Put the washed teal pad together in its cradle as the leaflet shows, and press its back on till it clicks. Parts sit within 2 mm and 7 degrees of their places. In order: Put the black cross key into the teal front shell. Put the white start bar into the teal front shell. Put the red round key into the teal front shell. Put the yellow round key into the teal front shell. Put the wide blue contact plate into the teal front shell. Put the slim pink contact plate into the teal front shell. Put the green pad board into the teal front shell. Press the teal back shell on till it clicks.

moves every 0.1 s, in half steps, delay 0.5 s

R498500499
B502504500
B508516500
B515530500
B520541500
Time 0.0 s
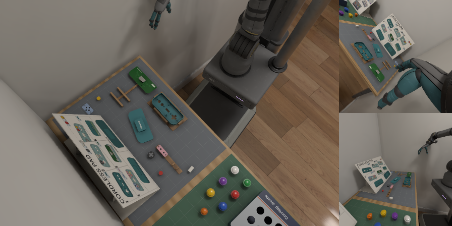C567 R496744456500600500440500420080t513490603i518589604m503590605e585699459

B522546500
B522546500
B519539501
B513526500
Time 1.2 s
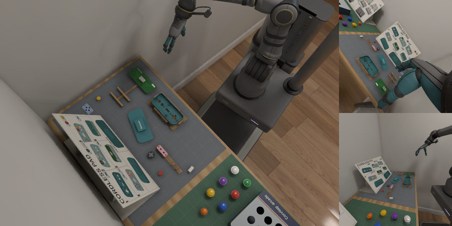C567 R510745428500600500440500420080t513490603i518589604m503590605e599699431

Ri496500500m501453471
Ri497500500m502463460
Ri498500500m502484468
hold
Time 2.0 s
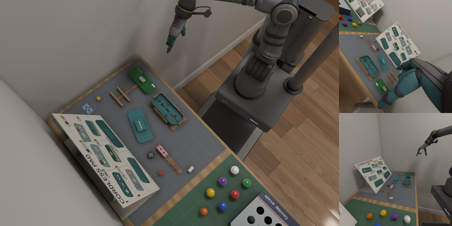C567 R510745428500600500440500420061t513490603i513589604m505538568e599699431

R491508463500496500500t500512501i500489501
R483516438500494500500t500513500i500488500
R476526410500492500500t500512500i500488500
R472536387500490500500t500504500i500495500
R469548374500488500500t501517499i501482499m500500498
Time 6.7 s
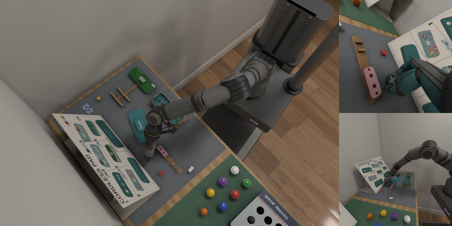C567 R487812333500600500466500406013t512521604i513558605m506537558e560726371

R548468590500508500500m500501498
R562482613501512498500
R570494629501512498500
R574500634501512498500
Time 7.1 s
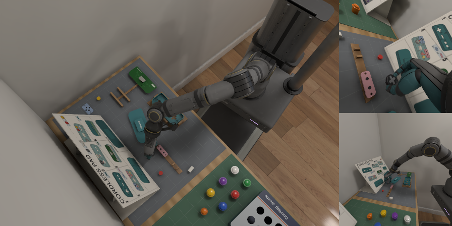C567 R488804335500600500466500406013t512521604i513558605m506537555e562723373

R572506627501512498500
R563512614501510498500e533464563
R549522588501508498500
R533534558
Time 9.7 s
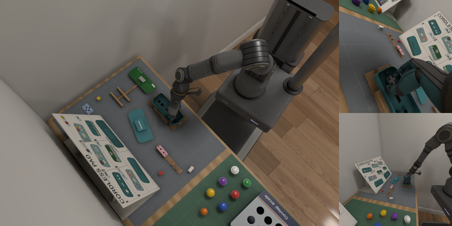C567 R511810377500600500455500411014t512521604i512558605m506538553e571706390

R498496499t500498500i500503500
R498488499t500498500i500503500
R500470500t500498500
R501454498500502500500m500499503
R504446491500510500500m500500505
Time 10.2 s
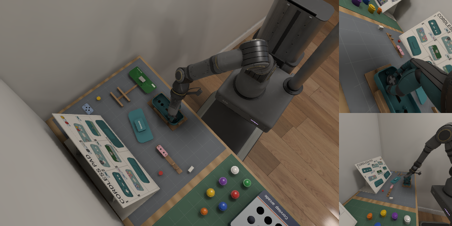C567 R511810377500600500455500411016t512519604i512559605m506538553e571705390

R507448476500520500500m500500505
R514460454500542500500m500500505
R520476434500560500500m500499504
R523488429500566500500m500499504
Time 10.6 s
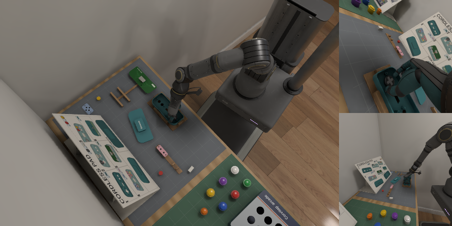C567 R511807377500600500455500411020t512517604i512562605m506538553e574703393

R521496432500562500500
R519500438500556500500e530500477
R518502437500554500500e549510430
R518500433500558500500e589534374
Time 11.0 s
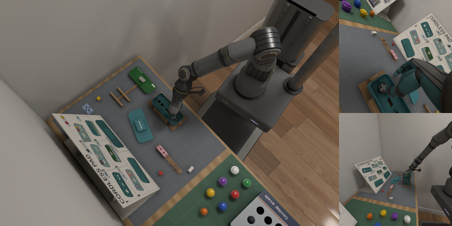C567 R512799372500600500442500419020t512517604i512562605m506537559e583699401

R519494424499564502500e628568340
R524490417498570503500e651610334
R528492408498578503500e649646349
R531496403499586502500e623672373
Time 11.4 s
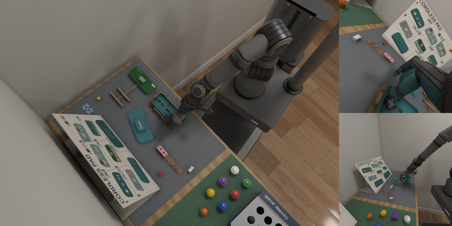C567 R516799361501600501417501445019t512517604i512562605m506536562e589698399

R532502398499594502500
R533510397499598502500
R531522400502594501500
R527536412502584501500
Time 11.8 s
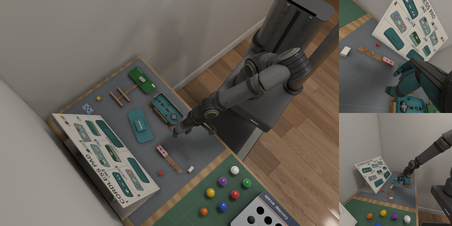C567 R519799351501600501403502474019t512517604i512562605m506536562e605707378

R521548437500564500500
R515556460500542500500
R506554480498522499500
R501546491
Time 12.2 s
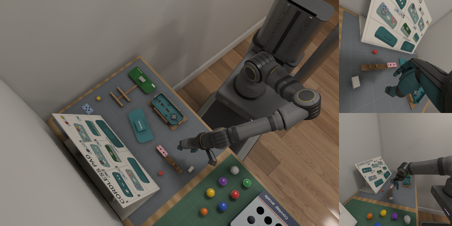C567 R525798331500600499405501532020t512517604i512562605m506536562e620741356

R499532497
R500520500
hold
hold
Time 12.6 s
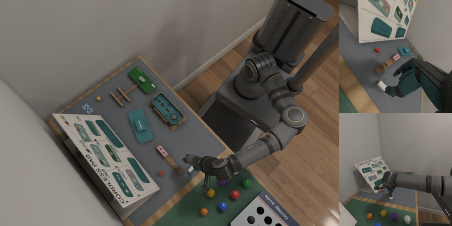C567 R529806320500600501423499564020t512517604i512562605m506536562e614752351

hold
hold
hold
R496498502
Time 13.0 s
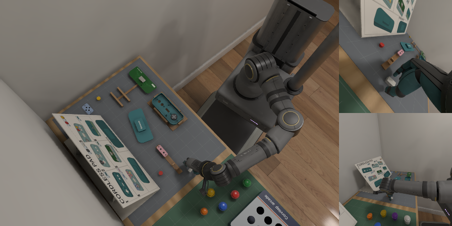C567 R529812319500600500424500565020t512517604i512562605m506536562e613754350

hold
R496498502
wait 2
Rt500504500i500497500
Rt500505500i500495500
R500500500
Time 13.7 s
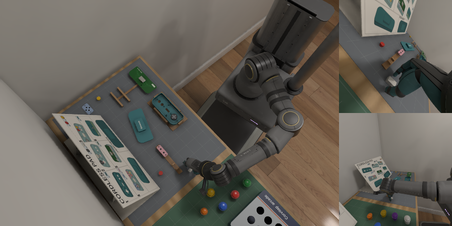C567 R529812319500600500424500565020t512517604i512562605m506536562e613754350

Rt500505500i500495500
Rt500504500i500495500
Rt500504500i500495500
Rt500504500i500495500
Rt500504500i500495500
Rt500504500i500495500
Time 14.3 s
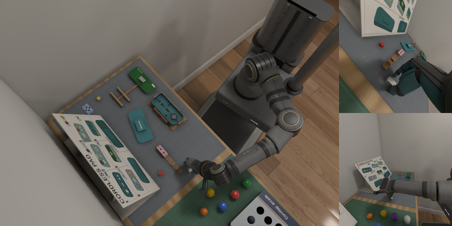C567 R529812319500600500424500565013t512521604i512558605m506536562e613754350

Rt500505500i501494500
Rt501503499i501497499
Rt501507497i501493497m500500499
Rt501512496i502489495m500500497
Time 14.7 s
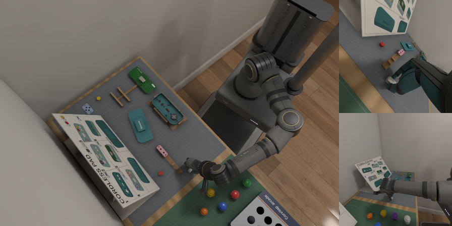C567 R529812319500600500424500565005t512526605i513552605m506536562e613754350

Rt501512496i502488496
R499498502t501512496m500500497
R499492502m500500497
R499484502
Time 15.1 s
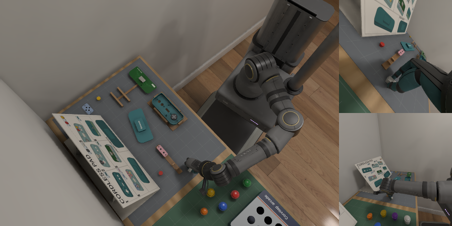C567 R529812319500600500424500565003t513528605i513550606m506537562e613754350

R499466502m500500497
R497452505500498500500e507486504
R491440521500488500500
R482440541500476500500m500500498
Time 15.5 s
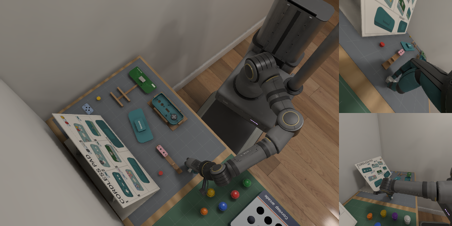C567 R529812319500600500424500565002t513528604i514549605m506537559e613754350

R470450574500454500500
R457466604500434500500
R447482630500418500500m500501498
R443494643502412501500
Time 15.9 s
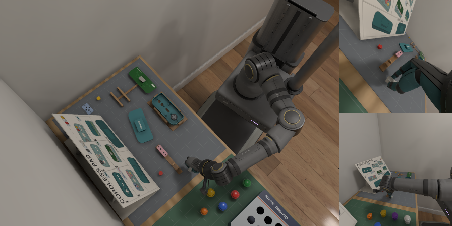C567 R529806320500600500424500565001t513529604i514549606m506537556e614751351

R447502640502416501500e430334590
R452504629503422502500e395336615
R459504612503432502500e376358636
R465502592502446501500e381390642
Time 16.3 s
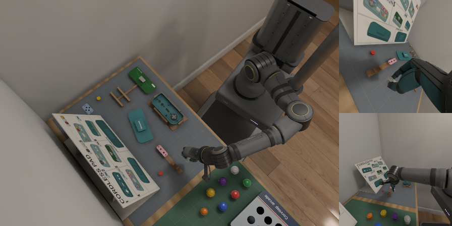C567 R524798332501600499408501540001t513529604i514549606m506537554e619737357

R473502573502456501500e396426638
R476500561500460500500e416452626
R477498557500462500500e434472610
R473496562500460500500t502511496i501488495e451486580
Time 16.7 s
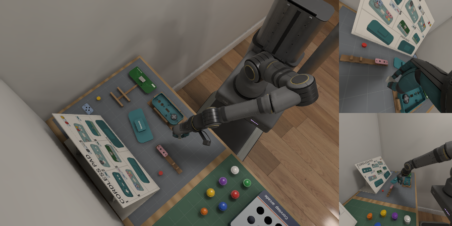C567 R515798355501600499400501492002t512529604i514549606m506538553e604709375

R466500576501452503500e457498539
R463506584501446503500
R467520572498454503500
R477530549499468502500
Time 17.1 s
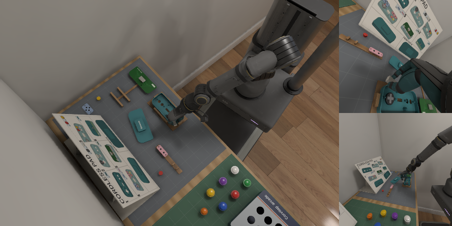C567 R510799368501600500406501466002t512529604i514549606m506538553e588699397

R488538526
R495536511
R499528502500498500500
R500518500
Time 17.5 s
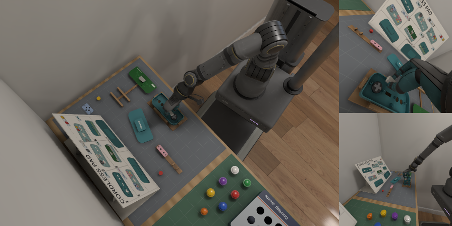C567 R505799380501600501419501442002t513528604i513549605m506538553e580699401

hold
hold
hold
hold
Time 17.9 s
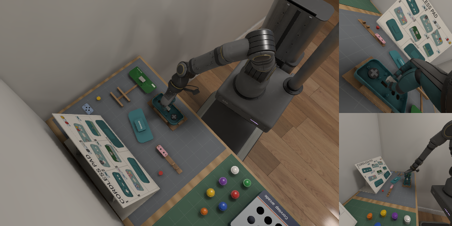C567 R503805385500600500425500434002t513528604i513549605m506538553e574702396

hold
hold
hold
hold
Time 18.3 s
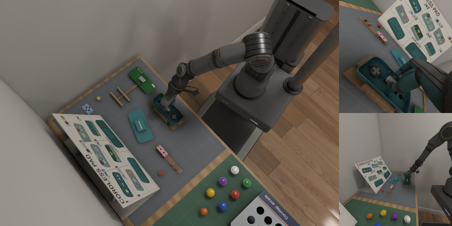C567 R503807385500600500425500434002t513528604i513549605m506538553e573703395

R501502498499500502500
R501506498495498504500
R501508498491498506500
R500510500493498507500
R500510500
R500510500499500502500
R500510500
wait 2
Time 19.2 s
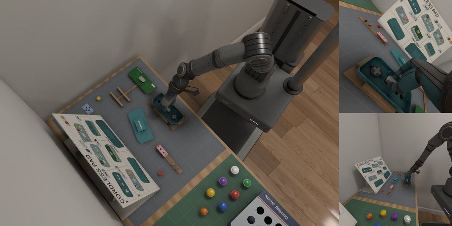C567 R504808385498600497426496433002t513528604i513549605m506538553e572703395

hold
Rt502511497i502490497
R498500499t501505499i501495499
R498502499t500499500i500500499
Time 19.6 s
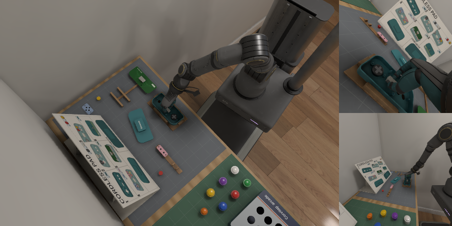C567 R504810385497600496426495433002t513528604i513549605m506538553e571704394

Ri500501500
R500500500t500498500i500501500
R500496500t500497500i500502500
R500488500t500496500i500503499
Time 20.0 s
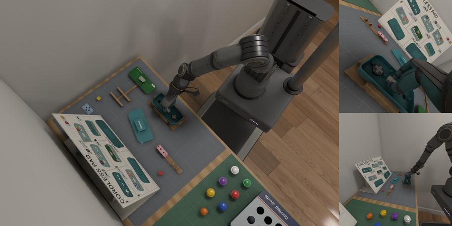C567 R504810385497600496426495433002t513528604i513549605m506538553e571704394

R498472499t500492500i499509500m500500502
R499456497500502500500m500499506
R498446484500506500500m500500506
R497446469500514500500i500502500m500500505
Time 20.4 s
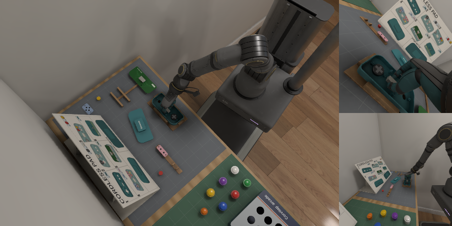C567 R504810385497600496426495433005t513527604i513551606m506538553e571704394

R494460433501528498500m499500505
R491474402501540498500m500499503
R489488387502548497500m500499503
R488498384501550498500m500500501e527522412
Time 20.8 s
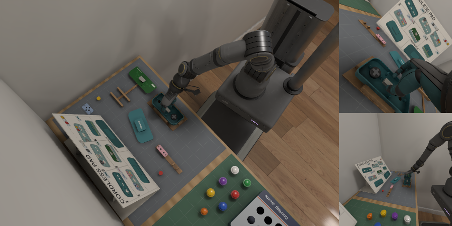C567 R504804384497600496425495434016t513519604i513560605m506537557e576701398

R488500384501550498500e552548357
R488496377500552500500e583586318
R488490367500554500500e596620316
R487492357499560502500e585652336
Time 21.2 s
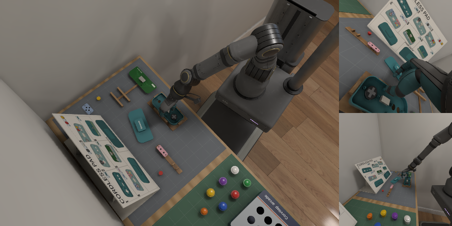C567 R502799371498600498413497450017t513518604i513560605m505536562e581700398

R488500348500566500500e557674365
R489518351500566500500
R489534361501562498500
R492550389501550498500
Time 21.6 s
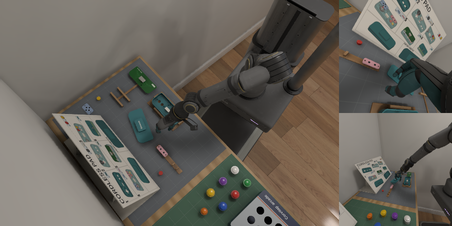C567 R500799351499600499402499478017t513518604i513560605m505537562e592712371

R494560422500536500500
R497558457498522499500
R499550480497510501500
R499536494
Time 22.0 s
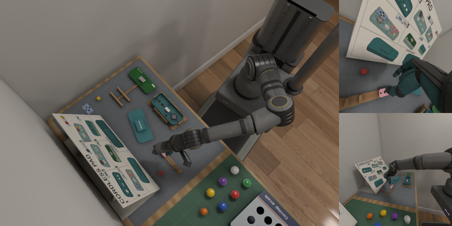C567 R498800325500600500401500515017t513518604i513560605m505537562e597740351

R498524499
hold
hold
hold
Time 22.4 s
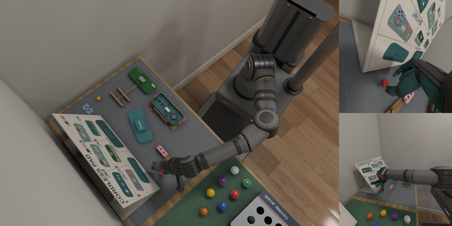C567 R498810315500600501405500531017t513518604i513560605m505537562e591752348

R500500500i500499500
Rt500504500i500495500
hold
R500500500i500495500
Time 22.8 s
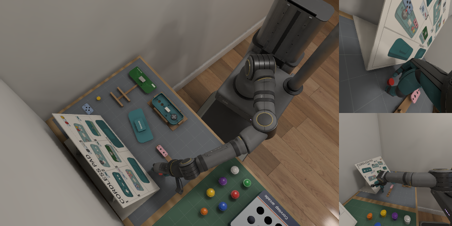C567 R498813315500600500405500531017t513518604i513560605m505537562e590754348

Rt500503500i500495500
Rt500503500i500495500
Rt500503500i501495500
Rt500503500i501494500
Rt500499500i500498499
Rt500504499i500494498
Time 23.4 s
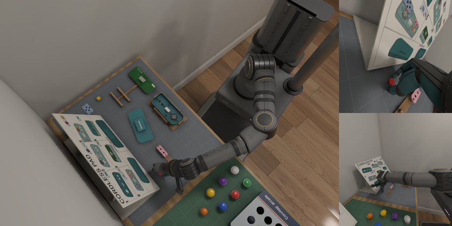C567 R498813315500600500405500531011t513522604i513555605m505537562e590754348

Rt500509497i501491496m500500497
Rt501513496i502489496
Rt501512497
R499496502t501512497m500500497
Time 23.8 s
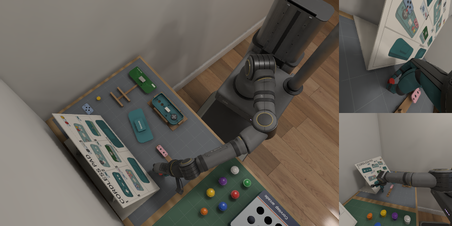C567 R498813315500600500405500531007t513524604i513551606m505537562e590754348

R499490502
R498474503m500500497
R498454506500498500500m500500497
R498440525500490500500e518462505
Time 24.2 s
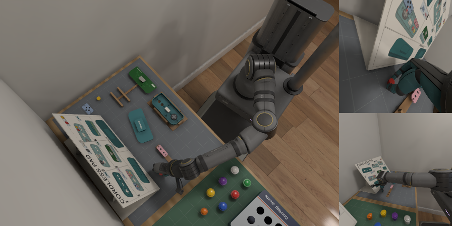C567 R498813315500600500405500531006t513524604i513549605m505537560e591754348

R499432552500480500500
R498442590500466500500m500500498
R499456624500452500500
R498478650501444498500
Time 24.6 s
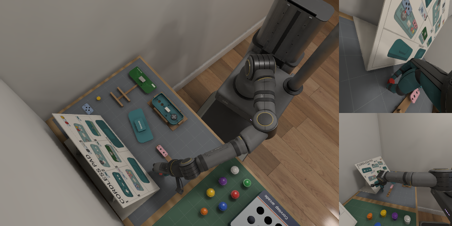C567 R498810315500600500405500531006t513525604i513549605m505537557e591752348

R501494661501440498500
R501504664503438499500
R502506660503438499500e406352685
R502500653503440499500e413392692
